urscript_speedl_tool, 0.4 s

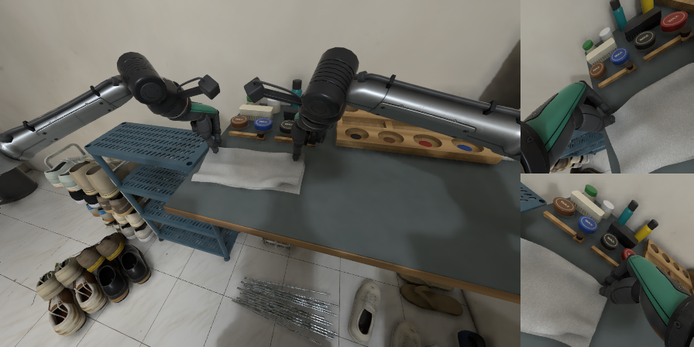R 70 284 363, -10 99 1, 21 1 98, 0, tips 17 42 125, 18 55 127, 7 45 63, -10 43 56, -22 42 51. L -129 283 410, 10 99 -4, -25 -2 -97, 0, tips 15 -39 125, 17 -53 126, 7 -45 62, -10 -43 56, -22 -42 51. Base. Head 14 30. Camera 313, -4 69 73, 100 6 0

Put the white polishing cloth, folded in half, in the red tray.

speedl(in_tool([0.007, 0.000, -0.050, -0.13, 0.00, -0.01]), a=5) # right
rq_move(255) # right
set_thumb([0.000, 0.000, 0.000]) # right
set_index([0.000, 0.000, 0.000]) # right
set_middle([0.000, 0.000, 0.000]) # right
set_ring([0.000, 0.000, 0.000]) # right
set_little([0.000, 0.000, 0.000]) # right
speedl(in_tool([0.005, 0.001, -0.049, 0.12, 0.00, 0.01]), a=5) # left
rq_move(255) # left
set_thumb([0.000, 0.000, 0.000]) # left
set_index([0.000, 0.000, 0.000]) # left
set_middle([0.000, 0.000, 0.000]) # left
set_ring([0.000, 0.000, 0.000]) # left
set_little([0.000, 0.000, 0.000]) # left
set_base([0.000, 0.000, 0.000])
set_head([0.00, 0.00])
